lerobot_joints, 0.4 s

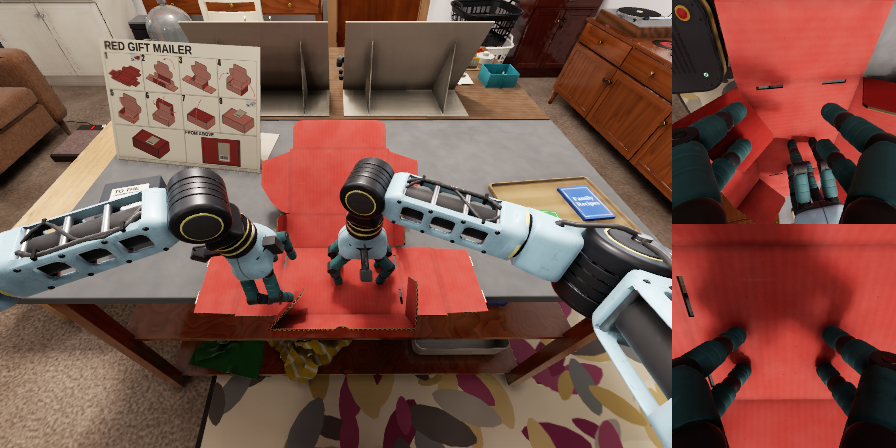R joints 68 23 -79 93 70 -93 -23, 458 -44 797, 1 0 -100, -1 100 0, 63, tips 19 -39 131, 19 40 131, -19 39 131, -19 -39 131. L joints 66 52 -73 124 73 -78 -111, 414 100 850, 16 -27 -95, 99 0 17, 62, tips 19 39 131, 19 -39 131, -19 -39 131, -19 39 131. Torso joints 609. Base. Head 0 49. Camera 128 1 1312, 66 0 -75, 0 -100 0
{"right_j1.pos": 68.5, "right_j2.pos": 22.8, "right_j3.pos": -79.1, "right_j4.pos": 93.0, "right_j5.pos": 70.1, "right_j6.pos": -92.7, "right_j7.pos": -23.0, "right_grip.pos": 57, "right_thumb_x.pos": 18.6, "right_thumb_y.pos": -39.4, "right_thumb_z.pos": 131.0, "right_index_x.pos": 18.6, "right_index_y.pos": 40.1, "right_index_z.pos": 131.3, "right_middle_x.pos": -18.6, "right_middle_y.pos": 38.6, "right_middle_z.pos": 131.4, "right_ring_x.pos": -18.6, "right_ring_y.pos": -39.2, "right_ring_z.pos": 131.3, "left_j1.pos": 66.2, "left_j2.pos": 51.6, "left_j3.pos": -73.3, "left_j4.pos": 124.3, "left_j5.pos": 73.2, "left_j6.pos": -78.0, "left_j7.pos": -111.2, "left_grip.pos": 56, "left_thumb_x.pos": 18.6, "left_thumb_y.pos": 39.0, "left_thumb_z.pos": 131.3, "left_index_x.pos": 18.6, "left_index_y.pos": -39.3, "left_index_z.pos": 131.2, "left_middle_x.pos": -18.6, "left_middle_y.pos": -38.5, "left_middle_z.pos": 130.5, "left_ring_x.pos": -18.6, "left_ring_y.pos": 38.7, "left_ring_z.pos": 131.1, "t1.pos": 609.1, "forward.pos": 0.0, "left.pos": 0.0, "turn_left.pos": 0.0, "pan.pos": 0.1, "tilt.pos": 48.6}

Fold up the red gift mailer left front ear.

{"right_j1.pos": 67.8, "right_j2.pos": 22.8, "right_j3.pos": -79.7, "right_j4.pos": 92.3, "right_j5.pos": 69.7, "right_j6.pos": -92.0, "right_j7.pos": -23.4, "right_grip.pos": 59, "right_thumb_x.pos": 18.6, "right_thumb_y.pos": -40.4, "right_thumb_z.pos": 132.0, "right_index_x.pos": 18.6, "right_index_y.pos": 41.2, "right_index_z.pos": 131.3, "right_middle_x.pos": -18.6, "right_middle_y.pos": 38.1, "right_middle_z.pos": 131.1, "right_ring_x.pos": -18.6, "right_ring_y.pos": -38.8, "right_ring_z.pos": 131.2, "left_j1.pos": 69.6, "left_j2.pos": 34.4, "left_j3.pos": -82.3, "left_j4.pos": 118.6, "left_j5.pos": 63.4, "left_j6.pos": -92.8, "left_j7.pos": -97.9, "left_grip.pos": 56, "left_thumb_x.pos": 18.6, "left_thumb_y.pos": 39.5, "left_thumb_z.pos": 131.3, "left_index_x.pos": 18.6, "left_index_y.pos": -40.2, "left_index_z.pos": 131.6, "left_middle_x.pos": -18.6, "left_middle_y.pos": -38.9, "left_middle_z.pos": 131.6, "left_ring_x.pos": -18.6, "left_ring_y.pos": 39.1, "left_ring_z.pos": 131.1, "t1.pos": 608.3, "forward.pos": 0.1, "left.pos": -0.1, "turn_left.pos": 0.0, "pan.pos": 0.1, "tilt.pos": 48.6}
